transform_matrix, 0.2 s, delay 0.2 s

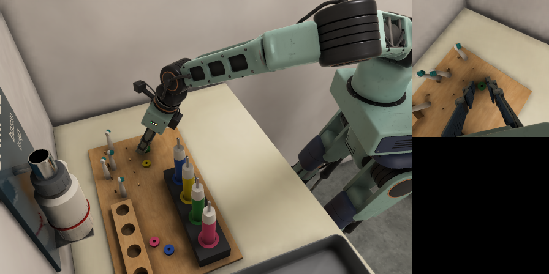R 660 6 38, 39 -17 -90, -40 -92 0, 32. Base. Camera 557 667 721, -7 -70 -71, -99 10 0
matrix: 0.829 -0.400 0.392 0.660 -0.364 -0.916 -0.166 0.006 0.425 -0.005 -0.905 0.038; gripper: 0.032
base: 0.000 0.000 0.000

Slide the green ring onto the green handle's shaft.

matrix: 0.829 -0.400 0.390 0.660 -0.360 -0.916 -0.174 0.006 0.427 0.004 -0.904 0.035
